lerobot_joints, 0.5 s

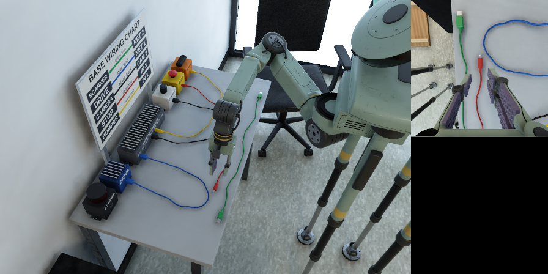R joints 47 108 -81 131 -69 74 -5, 551 179 75, 0 20 -98, 100 -1 0, 34. Torso joints 599. Base. Camera 350 918 1093, 22 -63 -74, -95 -32 0
{"j1.pos": 46.8, "j2.pos": 108.2, "j3.pos": -80.6, "j4.pos": 130.8, "j5.pos": -69.3, "j6.pos": 73.8, "j7.pos": -4.7, "grip.pos": 28, "t1.pos": 599.4, "forward.pos": 0.0, "left.pos": 0.0, "turn_left.pos": 0.0}

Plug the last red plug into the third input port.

{"j1.pos": 44.8, "j2.pos": 106.4, "j3.pos": -81.3, "j4.pos": 130.5, "j5.pos": -71.4, "j6.pos": 75.5, "j7.pos": -3.7, "grip.pos": 28, "t1.pos": 599.0, "forward.pos": 0.0, "left.pos": 0.0, "turn_left.pos": 0.0}
